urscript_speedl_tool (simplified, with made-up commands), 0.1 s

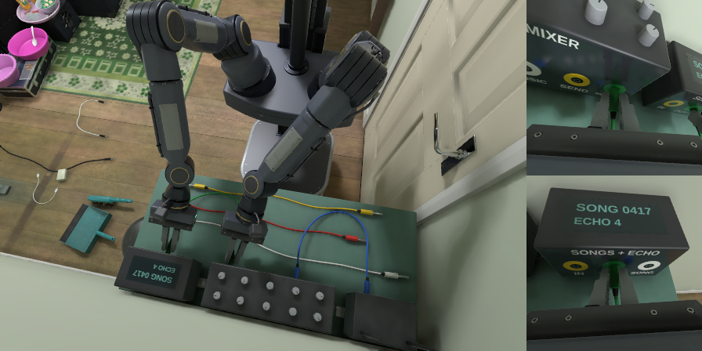R -284 798 143, -26 66 -70, -97 -18 19, 13. L -111 799 111, -36 62 -69, -92 -34 18, 13. Base. Camera 859, -3 92 40, 100 4 0

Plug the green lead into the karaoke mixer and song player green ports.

right: speedl(in_tool([0.000, 0.000, 0.000, 0.00, 0.00, 0.00]), a=5)
right: rq_move(193)
left: speedl(in_tool([0.000, 0.000, 0.000, 0.00, 0.00, 0.00]), a=5)
left: rq_move(193)
set_base([-0.004, 0.000, 0.00])
